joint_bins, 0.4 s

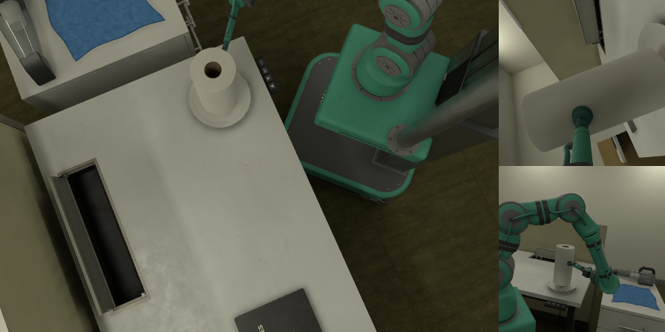R joints 16 15 48 87 24 125 -95, 470 172 178, -14 99 -2, -20 -4 -98, 0. Torso joints 437. Camera 239 536 1329, 5 -12 -99, -93 -37 -1

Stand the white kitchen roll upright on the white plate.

128 128 128 128 129 128 129 0 128
